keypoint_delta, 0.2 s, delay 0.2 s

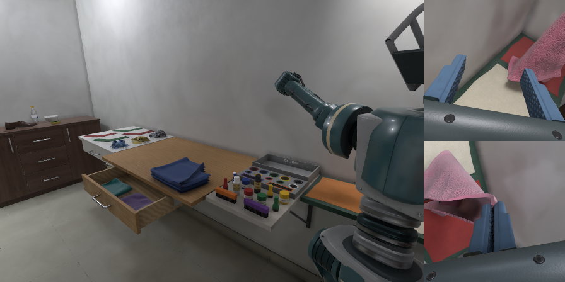R 930 223 728, 37 83 42, 55 -56 62, 3. L 762 282 937, 91 36 -19, -21 0 -98, 66. Base. Camera 1403, 0 29 96, 100 1 0

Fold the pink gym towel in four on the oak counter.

R493448495508494508511486512
